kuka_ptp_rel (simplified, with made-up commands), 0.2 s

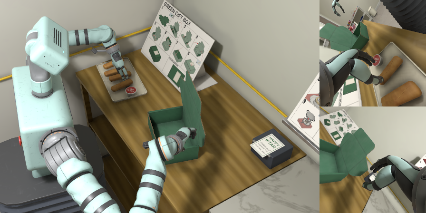R joints 29 70 -17 133 70 -57 44, 462 -192 236, 35 23 -91, 75 51 42, 40, tips 12 13 105, 18 65 105, 4 66 105. L joints -1 73 2 96 131 -83 -60, 382 436 75, 17 3 -99, -20 98 -1, 46, tips 13 -10 105, 18 -69 105, 3 -68 105. Torso joints 268. Base. Camera 65 -1131 1372, 22 69 -69, 95 -32 -2

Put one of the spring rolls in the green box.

R: PTP_REL {A1 0.02, A2 0.00, A3 0.00, A4 0.06, A5 -0.02, A6 -0.05, A7 0.07}
R: GRIP(40.2)
L: PTP_REL {A1 -1.37, A2 -2.79, A3 -0.88, A4 0.07, A5 -4.97, A6 3.72, A7 0.10}
L: GRIP(45.9)
